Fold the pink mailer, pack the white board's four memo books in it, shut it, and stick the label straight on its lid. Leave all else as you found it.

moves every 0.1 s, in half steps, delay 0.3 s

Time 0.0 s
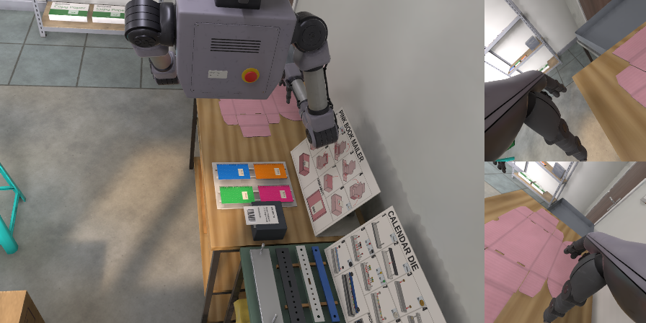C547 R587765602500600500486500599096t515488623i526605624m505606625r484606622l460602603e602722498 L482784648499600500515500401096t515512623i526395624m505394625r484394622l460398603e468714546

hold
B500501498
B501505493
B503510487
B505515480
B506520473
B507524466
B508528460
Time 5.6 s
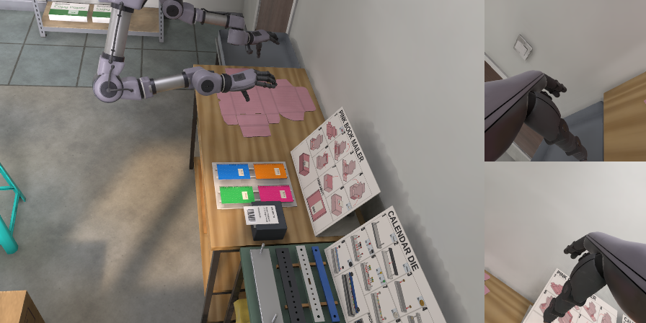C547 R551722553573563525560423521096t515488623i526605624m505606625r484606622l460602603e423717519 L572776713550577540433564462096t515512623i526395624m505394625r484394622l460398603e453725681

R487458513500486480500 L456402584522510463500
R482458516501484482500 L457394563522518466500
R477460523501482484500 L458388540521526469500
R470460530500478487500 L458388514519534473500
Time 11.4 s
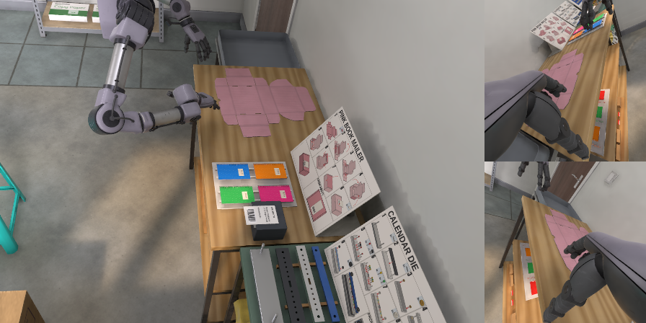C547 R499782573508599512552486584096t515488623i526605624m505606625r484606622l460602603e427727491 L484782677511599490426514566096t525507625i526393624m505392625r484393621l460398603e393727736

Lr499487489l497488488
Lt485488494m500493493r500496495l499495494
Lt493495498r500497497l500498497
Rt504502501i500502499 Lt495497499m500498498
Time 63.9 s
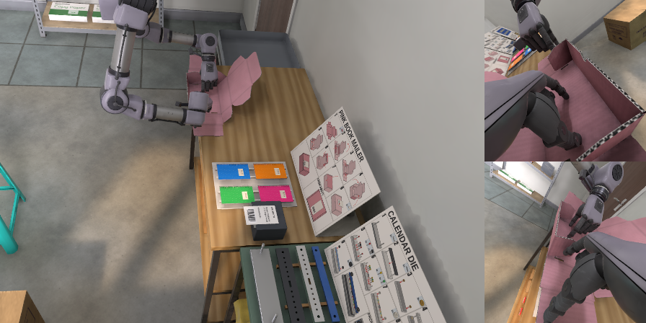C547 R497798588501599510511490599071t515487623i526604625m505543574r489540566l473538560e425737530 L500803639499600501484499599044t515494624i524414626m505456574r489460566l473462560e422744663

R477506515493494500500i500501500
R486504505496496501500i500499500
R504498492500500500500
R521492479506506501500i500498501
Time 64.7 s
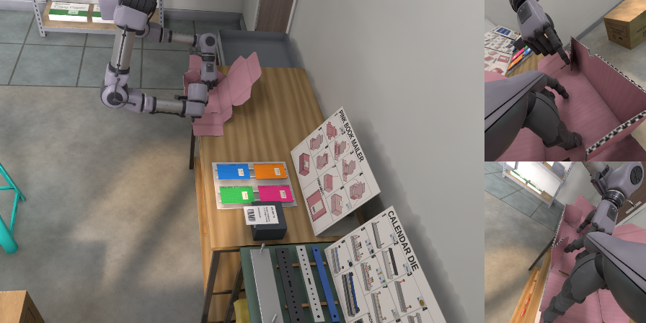C547 R494798593500600507507493600073t515487623i526607624m505543574r489540566l473538560e423739537 L500803639499600501484499599045t515494624i524413625m505456574r489460566l473462560e422744663

R526492412506522508500
R550490417503526518500
R577490436504528525500
R590492456503530530500
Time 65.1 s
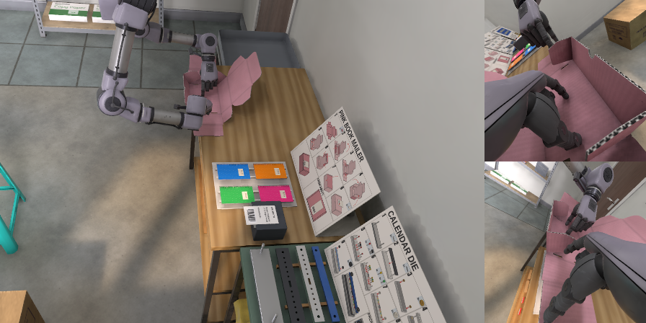C547 R497796579501599514518486597072t515487623i526605624m505543574r489540566l473538560e424734524 L500803639499600501484499599045t515494624i524413626m505456574r489460566l473462560e422744663

R599498482505530529500 Li501493500
R600504499505528526500
R590508509503526523500
R570512512503524520500
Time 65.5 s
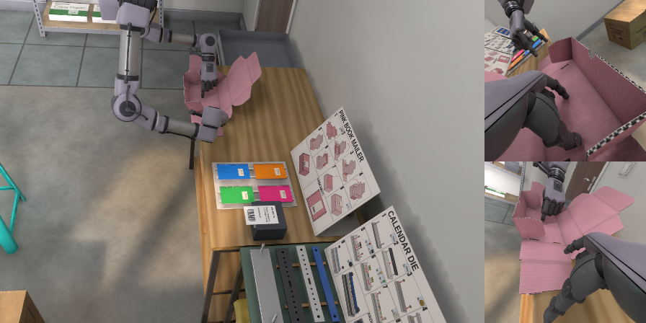C547 R516794568482596520544490589072t515487623i526605624m505543574r489540566l473538560e443733517 L500803639499600501484499599044t515494624i524414626m505456574r489460566l473462560e422744663

R537518522505518516500
R510524533504514512500
R494524542502510506500
R490518543500506503500 Li501493500
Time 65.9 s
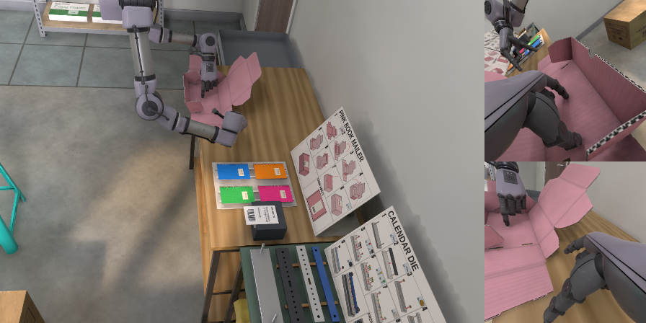C547 R531797572471591528560495580072t515487623i526605624m505543574r489540566l473538560e457736526 L500803639499600501484499599045t515494624i524413626m505456574r489460566l473462560e422744663

R479506526495496494500
R465496507491486484500
R452490499485476474500
R449488499483468468500
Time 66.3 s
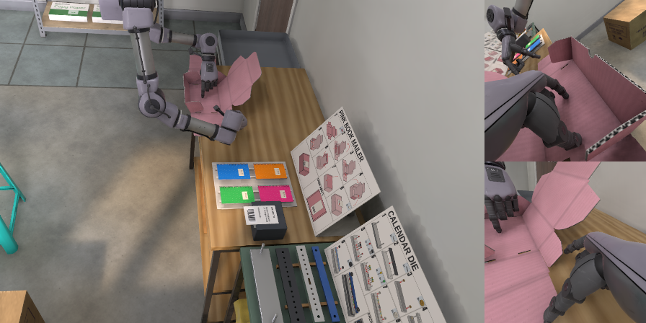C547 R529801580469590530564496577072t515487623i526605624m505543574r489540566l473538560e457738531 L500803639499600501484499599045t515494624i524413626m505456574r489460566l473462560e422744663

R460490508484464467500
R478490517490466467500i500499500
R486488528494464466500i500499500
R488488534496462465500
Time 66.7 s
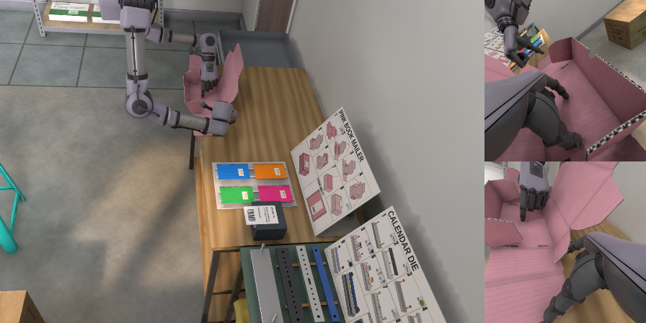C547 R519799580487598513543494590072t515487623i526605624m505543574r489540566l473538560e444738529 L500803639499600501484499599044t515494624i524413626m505456574r489460566l473462560e422744664

R491490537499468466500
R490494540499480468500i500503499 Li501493499
R495500546495492471500i500502499
R502508552493498470500i500501500
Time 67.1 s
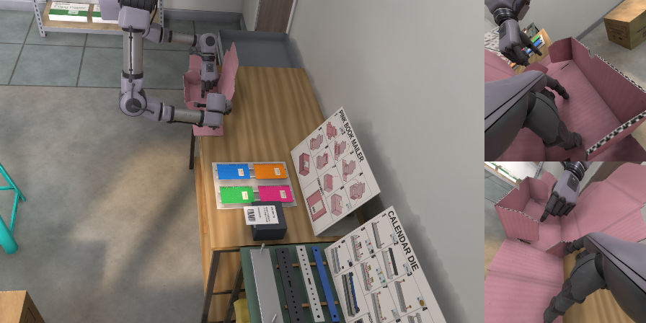C547 R518796587509599509518490598071t515487623i526602625m505543574r489540566l473538560e440739532 L500803639499600501484499599045t515494624i524413626m505456574r489460566l473462560e422744664

R511512547489502473500i500499500 Li501492500
R512512536487502477500i500497501
R511510521489504483500i499497501
R507508510493504488500i499497501
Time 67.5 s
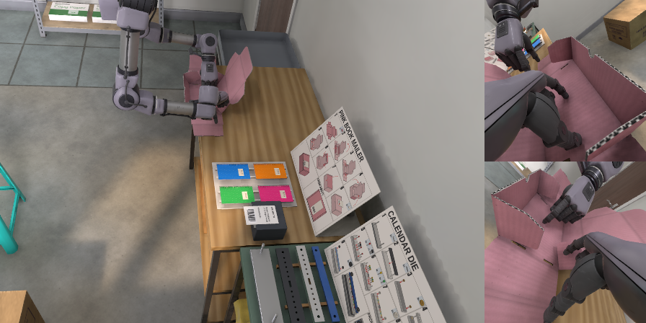C547 R519797598532595504510492599070t515487623i526601625m505543574r489540566l473538560e431742544 L500803639499600501484498599045t515494624i524412625m505456574r489460566l473462560e422744663

R497498492502502499500i499497501
R488488474510498513500i500497501
R489482456515496526500i500497501 Li501494501
R495482441515496536500 Li501494501
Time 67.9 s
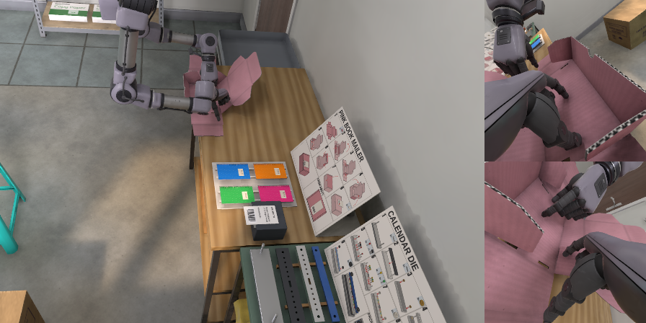C547 R520798601540592500512495599068t515487623i525597626m505543574r489540566l473538560e428742549 L500803639499600501484498599045t515494624i524412625m505456574r489460566l473462560e422744663

R506490420514498545500i500502500
R517496407511500547500i501508498 Li501494500
R516496435507500532500i501509498
R506498475
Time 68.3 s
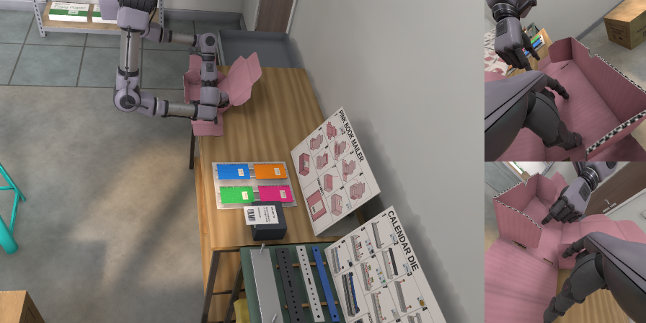C547 R518795592520597510511488599067t515487623i525595627m505543574r489540566l473538560e433741539 L500803639499600501484499599045t515494624i524413626m505456574r489460566l473462560e422744664

Li501492499
hold
hold
Ri500502499
